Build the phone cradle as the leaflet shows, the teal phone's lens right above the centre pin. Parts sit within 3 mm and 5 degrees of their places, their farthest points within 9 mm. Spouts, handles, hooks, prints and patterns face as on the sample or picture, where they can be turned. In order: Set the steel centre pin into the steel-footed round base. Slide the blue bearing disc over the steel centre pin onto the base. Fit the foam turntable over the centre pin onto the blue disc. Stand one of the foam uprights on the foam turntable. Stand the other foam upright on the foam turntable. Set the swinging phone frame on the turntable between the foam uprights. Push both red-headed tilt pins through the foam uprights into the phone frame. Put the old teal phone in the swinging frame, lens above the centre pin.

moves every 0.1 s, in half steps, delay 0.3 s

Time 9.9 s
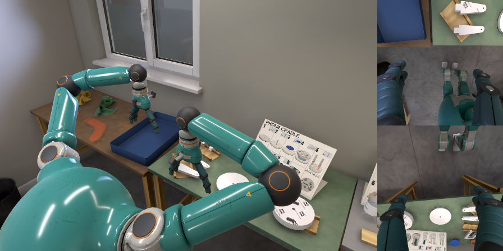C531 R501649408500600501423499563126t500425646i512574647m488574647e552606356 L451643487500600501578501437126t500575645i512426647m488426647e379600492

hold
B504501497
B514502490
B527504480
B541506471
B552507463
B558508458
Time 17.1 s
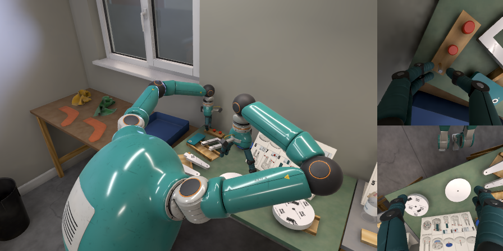C531 R544649427500600501443500582126t500425646i512574647m488574647e579606364 L526703579499600501484501401023t500520645i512480647m488480647e459629550

Li500505500m500505500
Lt500496500i500505500m500505500
Lt500496500i500505500m500505500
Lt500496500i500505500m500505500
Lt500496500i500505500m500505500
Lt500496500i500505500m500505500
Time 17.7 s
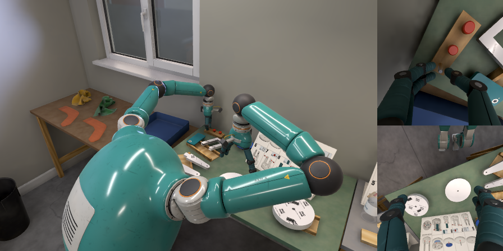C531 R544649427500600501443500582126t500425646i512574647m488574647e579606364 L526703579500600501484501401015t500517645i512484647m488484647e459629550

Lt500496500i500505500m500505500
Lt500496500i500505500m500505500
Lt500499500i500501500m500501500
Lt500497498i500503498m500502499
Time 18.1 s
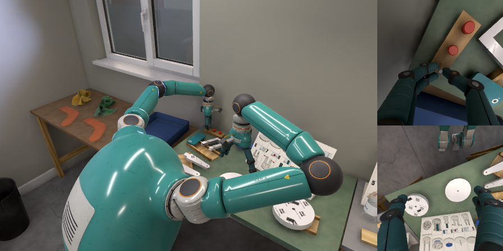C531 R544649427500600501443500582126t500425646i512574647m488574647e579606364 L526703579500600501484501401005t500512645i512490647m488490647e459629550

Li500504498
Lt500495498i500506498m500503499
hold
Lt500496499
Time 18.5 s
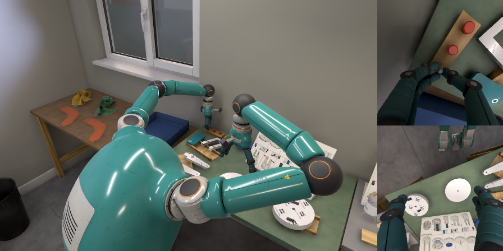C531 R544649427500600501443500582126t500425646i512574647m488574647e579606364 L526703579500600501484501401001t500510645i512491647m488494647e459629550

hold
hold
L500496500
L500490500
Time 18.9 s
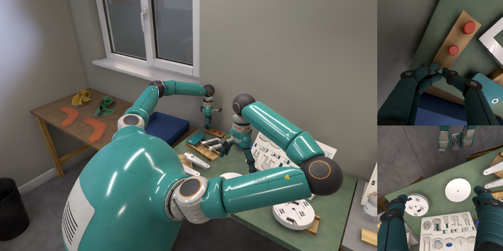C531 R544649427500600501443500582126t500425646i512574647m488574647e579606364 L526703579500600501484501401000t500509645i512491647m488496646e459629550

L500484500
L500482500
L499478498
L500474500
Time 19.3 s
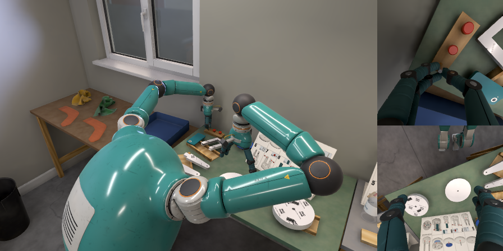C531 R544649427500600501443500582126t500425646i512574647m488574647e579606364 L526702579500600501484501401000t500509645i512491647m488496645e459629550

L500474500
L500480500
L500490500
hold
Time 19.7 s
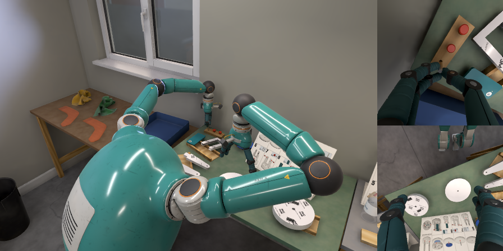C531 R544649427500600501443500582126t500425646i512574647m488574647e579606364 L526697579500600501484501401000t500509645i512491647m488496645e458627550

hold
R507500523513494500500 L495488497500502500500
R513498549527486501500 L488474489500504500500
R522494571541480499500 L483468475502506499500
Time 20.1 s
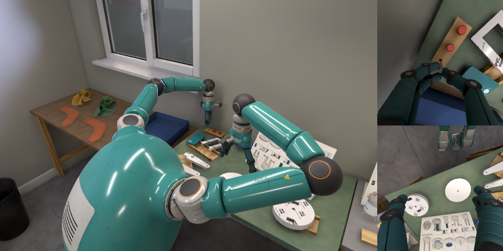C531 R544649427500600501443500582126t500425646i512574647m488574647e579606364 L526695579500600501484501401000t500509645i512491647m488496645e458626550

R529488586551476495500 L480472459502510499500
R537478595559472489500 L479476442502512499500
R545466596562472483500e502524472 L484478429502510499500
R551452590564472476500 L490484421500510497500
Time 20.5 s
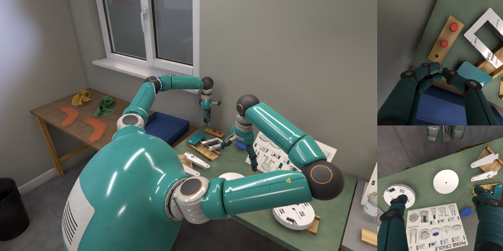C531 R547648440499597523435482574126t500425646i512574647m488574647e580608363 L524690575500600502481502402000t500509645i512491647m488496645e454624550

R556442581565472468500 L498488418500510497500e485484497
R562432568564474461500 L505492417502510499500e499482496
R564426556561478455500 L506494415500508500500
R564422540558482450500 L509496416500508500500
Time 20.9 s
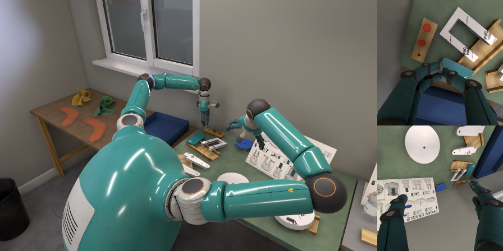C531 R557639460502578563418465545126t500425646i512574647m488574647e581614358 L521686560502600503473504404000t500509645i512491647m488496645e446620551

R562418526554484443500 L513498417499508498500
R559416510551488437500 L516502418499506498500
R554416498549492434500 L517502419502506499500
R548418485545496430500e486510462 L519502418502506499500e542490490
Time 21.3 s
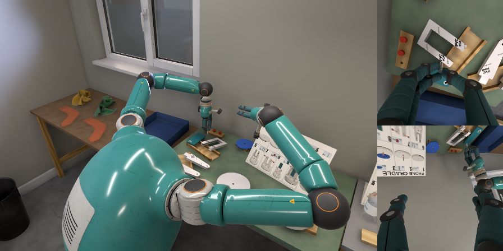C531 R570622472510541591403483519126t500425646i512574647m488574647e580619351 L523685541504600504467505406000t500509645i512491647m488496645e447618550

R542420475542498427500 L519504418500506500500e543488489
R531430465537502423500 L520506419500506500500t500498499i500507497
R523436459534506420500 L523506419499506498500
R513444454530508416500 L523506419499506498500
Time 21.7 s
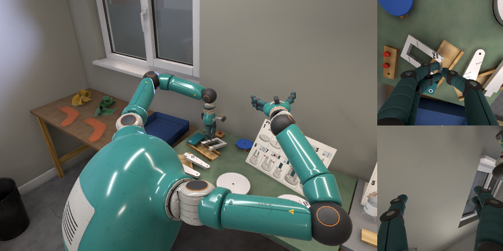C531 R582603471516501599405528515126t500425646i512574647m488574647e578622343 L527685524505600505462506408000t500509645i512491647m488496645e454616548

R505452451528510413500 L523506419502506499500
R494464450525510413500 L524506421502504499500e565496471
R487476448522512412500 L526508420499504498500e563492466
R478488450518514411500 L527510421499504498500
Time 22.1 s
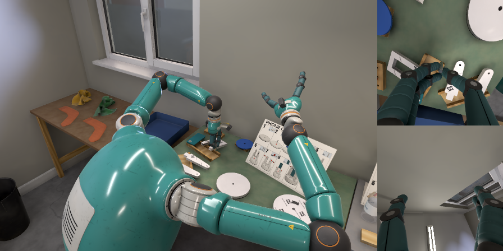C531 R585589462509469595437572530126t500425646i512574647m488574647e577631337 L532687506506600504458506409000t500510645i512492647m488496645e466616545

R471500454517514409500 L526510422502504499500
R466516458512512410500 L526508422502504499500
R463530460508510408500e490552495 L527508424499506498500
R463544463505508408500e489540494 L527508430
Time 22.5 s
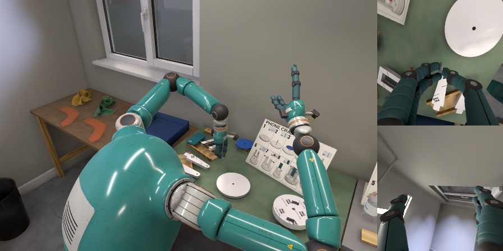C531 R581584451492455589497589545126t500425646i512574647m488574647e577647335 L538689489507600505456507411000t500510645i512492647m488496645e480615538

R463556466502504411500e490538498 L523510438500504500500
R466568466500502411500e489534496 L520512446
R471578467497500413500 L516514454502502499500
R477584467493496416500 L512516465
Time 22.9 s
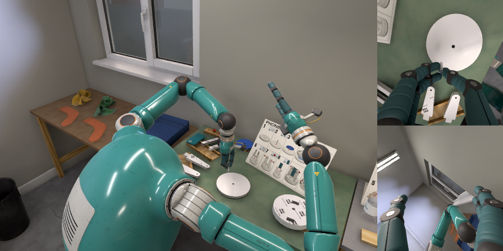C531 R573592443469463588556568548126t500425646i512574647m488574647e575658334 L544690473508600505453508412000t500510645i512492647m488496645e493616529

R483584468490494421500 L510520475
R489574472491494437500 L505522488
R493558477491494453500 L502520496
R495532488493496474500 L500512500
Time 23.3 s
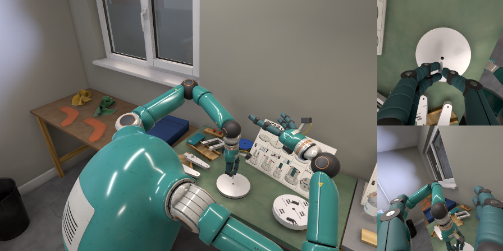C531 R567610435454491588585522547126t500425646i512574647m488574647e572665333 L547694464508600506452509413000t500510645i512492647m488496645e501617521

R497510497
hold
hold
hold
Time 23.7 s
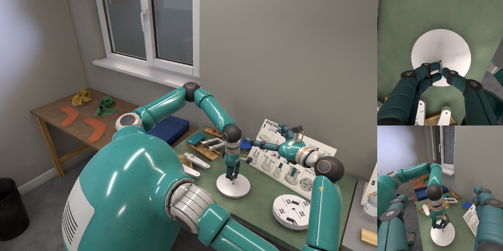C531 R566620431451509587587499549126t500425646i512574647m488574647e570666331 L548697463508600505452509413000t500510645i512492647m488496645e503620520

hold
L501508504497500503500
L504514507497500505500
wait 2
L500500500
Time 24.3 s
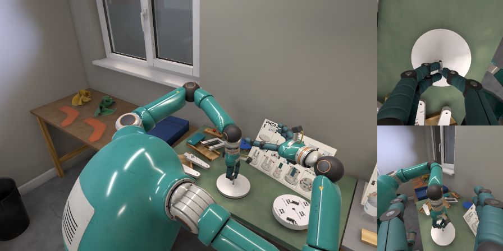C531 R565620431451509587587499549126t500425646i512574647m488574647e570666331 L548698463508600505451508413000t500510645i512492647m488496645e503620520

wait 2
L500504500498500501500
L500508500
L500510500
L500508500
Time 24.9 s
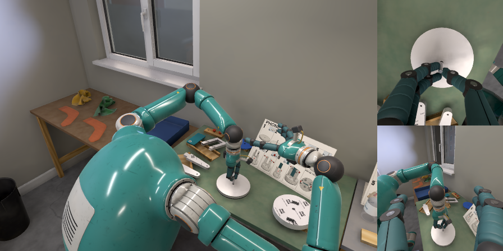C531 R565620432451509587587499549126t500425646i512574647m488574647e570666331 L548699464506600504451506413000t500510645i512492647m488496645e503622521

hold
hold
Lt500498500i500503499
Lt500501500i500501500
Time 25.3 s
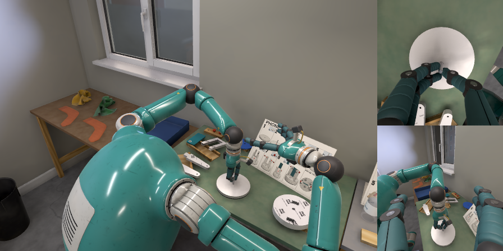C531 R565620432451509587587499549126t500425646i512574647m488574647e570666331 L548701464505600503451505413000t500510645i512492647m488496645e503623521

Lt500502500i500498500m500498500
Lt500503500i500497500m500497500
Lt500504500i500496500m500495500
L500502500t500508500i500491500m500489501
Lt500509500i500489500m500486501
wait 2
Lm500497500
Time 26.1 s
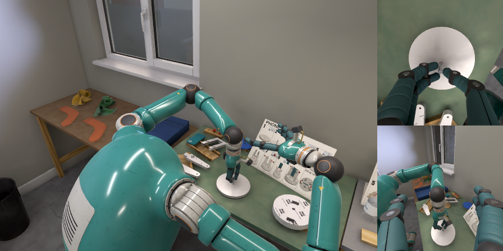C531 R565620432451509587587499549126t500425646i512574647m488574647e570666331 L548701464505600503451505413008t500515645i512487647m488491646e503623521

Lm500498500
hold
hold
R498498494496490514500 L500496500
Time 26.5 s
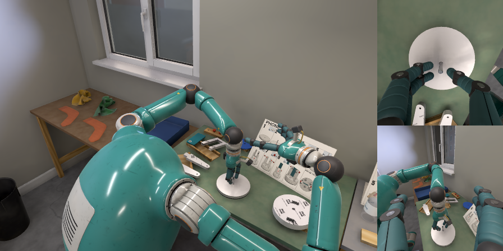C531 R565620432451509587587499549126t500425646i512574647m488574647e570666331 L548701464505600503451505413025t500522645i512479647m488480646e503623521

R497498490491480529500 L500492500
R494498487485472544500e510498515 L501490502
R491498484479464555500 L500488500
R489496481474458562500 L500484500e497482497
R490496482471456565500 L500480500e496480498
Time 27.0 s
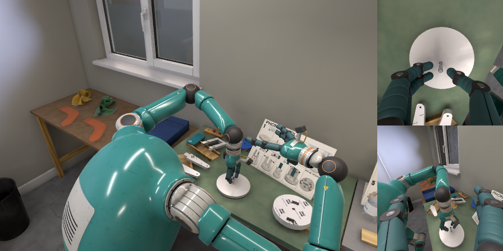C531 R565620430442505581581514557126t500425646i512574647m488574647e571666332 L548700464505600503451505413026t500522645i512479647m488479646e503623521

R491494484468454564500 L500478503
R494494487464452563500 L497476505498500501500
R495494488463450561500 L495470510497498500500
R497494490462448560500 L490470513496496498500
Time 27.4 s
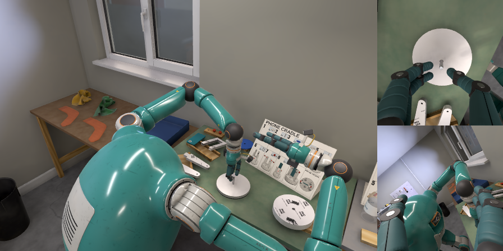C531 R562619425421488560544557569126t500425646i512574647m488574647e574667337 L548696464505600503451505413026t500522645i512478647m488479646e502620520

R499492493459446557500 L486470517494494500500
R503494495458446555500e505510522 L486468523493492498500
R507494499458446552500 L484466527495490497500
R508496501456444553500 L482466528495490497500
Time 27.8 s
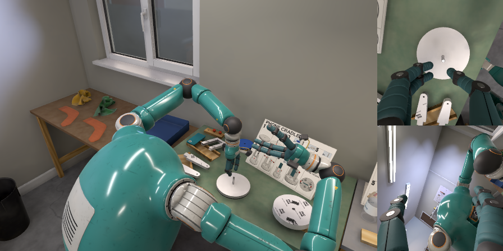C531 R561617422414463535487583554126t500425646i512574647m488574647e576670344 L547690466506600501453504412026t500522645i512478647m488479646e499617523

R509498508455442552500 L482464528493488495500
R510500512457440551500e499512508 L481464530493486495500
R512502516455440549500 L481464530495486494500
R513506521455440549500 L479464528495488494500
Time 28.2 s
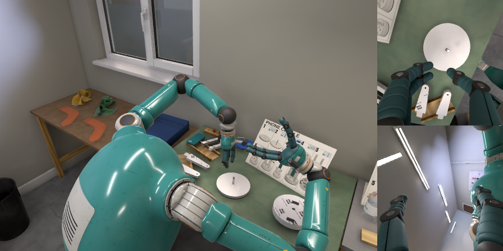C531 R563615421423438517439579510126t500425646i512574647m488574647e576673348 L543683472508600497460500408026t500522645i512478647m488479646e492614530

R514508525457440548500 L479464528495486494500
R515512532457438548500 L479464531498484494500e452480521
R513518539458438549500 L481464530499484493500e453478516
R510522542458438549500 L481464527499484493500e453482516
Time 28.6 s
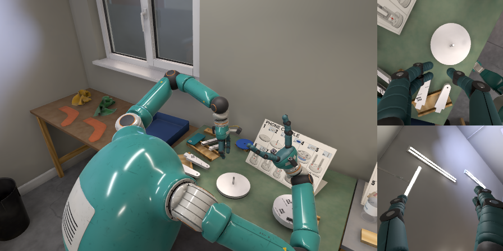C531 R567615425444418511423547456126t500425646i512574647m488574647e576676349 L539675478514599493469498405026t500522645i512478647m488479646e482611536

R508526546458438549500 L479466528498482491500e452486515
R508530552458440552500 L481464530499482490500
R506536556459442554500 L482466528501482492500
R503542558461444552500e498502494 L482468526502482493500
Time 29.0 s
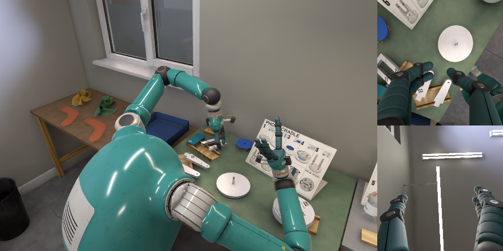C531 R570619434470406519446500416126t500425646i512574647m488574647e574678350 L535667485520598494481498402026t500522645i512478647m488479646e471608540

R498550562460446555500e499500496 L483470523501482492500
R494554563460448558500 L484472522501484492500
R492558565460452558500 L486476520502486493500
R491564566460456558500 L489480518502488496500
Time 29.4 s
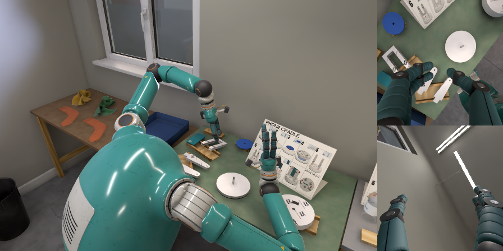C531 R572627447495409540494460409126t500425646i512574647m488574647e573680349 L531660491528596498495499400026t500522645i512478647m488479646e461605543

R487570564460460561500e497508503 L490484513502488496500
R484576564460464564500e498508507 L492486512502490496500
R481580564458468565500e498512513 L495490507500494497500
R477586562458474565500e501508520
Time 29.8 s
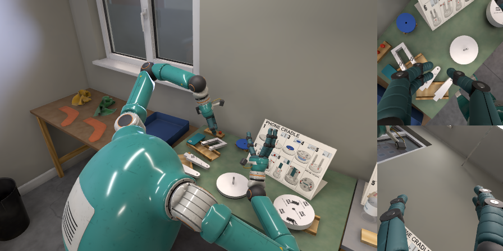C531 R570641462513427567545444430126t500425646i512574647m488574647e572682349 L528655495532595501505500400026t500522645i512478647m488479646e454604544

R476590558458480565500e509500529
R473594555457484566500e517488541
R472594550457492563500e521486548
R473590545462498557500e519488555
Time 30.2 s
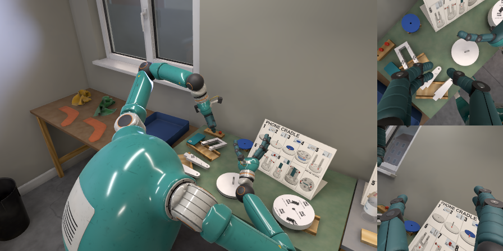C531 R566659476523460588582459460126t500425646i512574647m488574647e572684352 L527653496534594503509500400026t500522645i512478647m488479646e452603544

R475582535468500546500e512494551
R482568526473502533500e506500540
R489554515483502520500e498508523
R495542507492500509500
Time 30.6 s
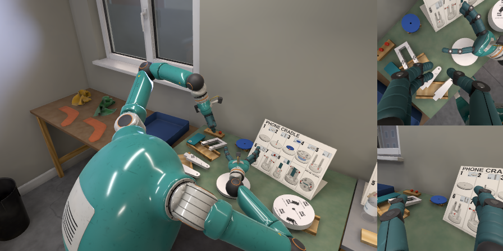C531 R560680487528498596596490472126t500425646i512574647m488574647e575683362 L527653496534594503509500400026t500522645i512478647m488479646e452603544

R498524501
hold
hold
hold
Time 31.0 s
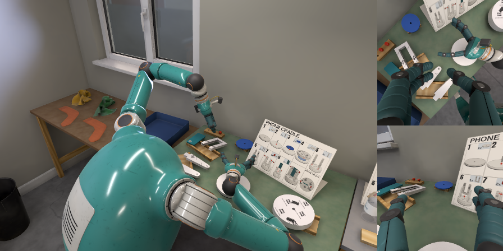C531 R558691490528511595596499472126t500425646i512574647m488574647e575684367 L527653496534594503509500400026t500522645i512478647m488479646e452603544

R501504502
R500510503
R498514501
R498512501
R500512500
R500512500
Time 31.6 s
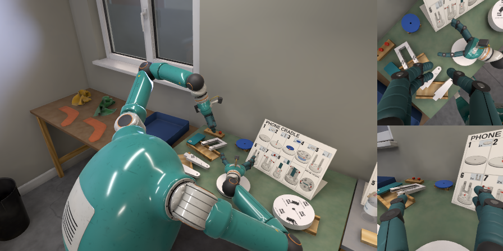C531 R558692490528511595596499472126t500425646i512574647m488574647e574685367 L527653496534594503509500400026t500522645i512478647m488479646e452603544

R500512500
R500516500
R501520502500500500500
R503526500
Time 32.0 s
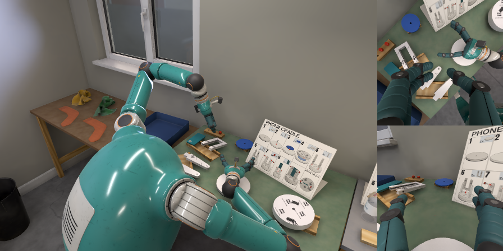C531 R558694490528511595596499472126t500425646i512574647m488574647e573687367 L527653496534594503509500400026t500522645i512478647m488479646e452603544

R503530500
R503534500
R503534500
R504536502
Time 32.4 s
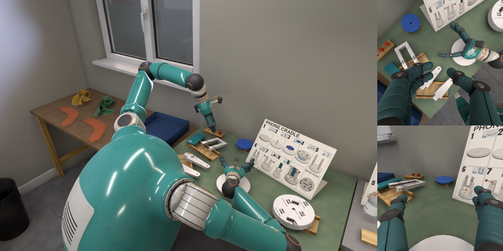C531 R558696490527515595596499473126t500425646i512574647m488574647e574686367 L527653496534594503509500400026t500522645i512478647m488479646e452603544

R503536503
R503538503
R501538502
hold
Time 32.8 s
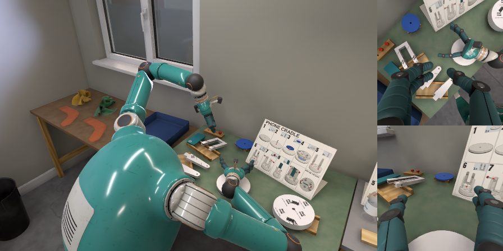C531 R558698490527517595596497473126t500425646i512574647m488574647e574685368 L527653496534594503509500400026t500522645i512478647m488479646e452603544

hold
R500512500
R500490500
R501470502
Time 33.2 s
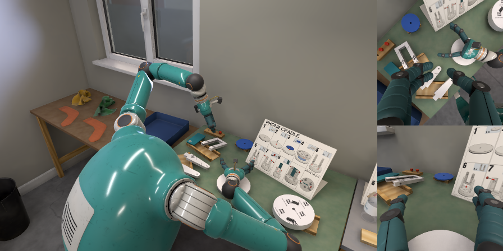C531 R558699490528517595596494473126t500425646i512574647m488574647e574685368 L527653496534594503509500400026t500522645i512478647m488479646e452603544

R501454502
R498452501
R500452500
R500468500
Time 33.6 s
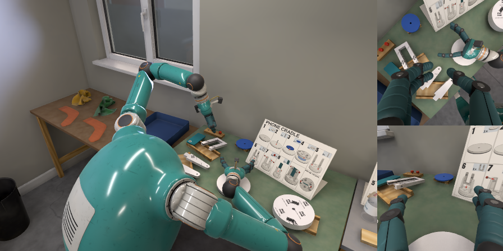C531 R558697490527516595596499473126t500425646i512574647m488574647e574685367 L527653496534594503509500400026t500522645i512478647m488479646e452603544

hold
R500500500
hold
L500500503t500505500i500496499m500496500
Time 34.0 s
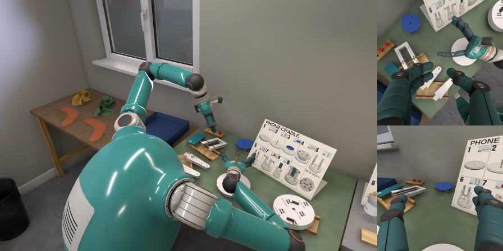C531 R558687490527512595596499472126t500425646i512574647m488574647e576682368 L527653496534594503509500400026t500522645i512478647m488479646e452603544

L499500511500498497500t500513500i500488499m500487500
L497502524499494496500t500520500i500480500m500480500
L497502534500490494500t500525500i500475500m500475500
L497502539499488493500t500527500i500473500m500473500
L498504547498484491500t500524500i500473500m500473500
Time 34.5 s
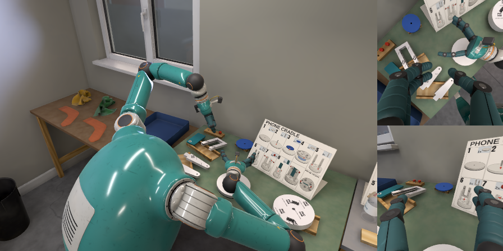C531 R558687490527512595596499472126t500425646i512574647m488574647e576682368 L527653497534594503509500400035t500527645i512475646m488475647e451603544

L502506554498480489500t500516500
L504510560497476487500t500512499m500490499
L507512563494474487500
L511514565491470487500t500503500
